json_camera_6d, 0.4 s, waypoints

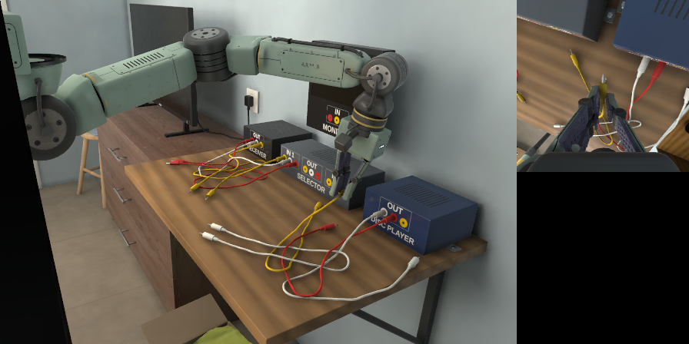R 175 34 861, -19 84 51, 71 47 -52, 11. Base. Camera 458, 2 -92 -38
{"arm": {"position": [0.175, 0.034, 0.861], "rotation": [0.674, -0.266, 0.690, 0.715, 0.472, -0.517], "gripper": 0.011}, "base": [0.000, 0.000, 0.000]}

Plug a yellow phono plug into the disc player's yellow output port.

{"arm": {"position": [0.233, 0.072, 0.796], "rotation": [0.817, -0.212, 0.536, 0.536, 0.623, -0.570], "gripper": 0.000}, "base": [0.000, 0.000, 0.000]}
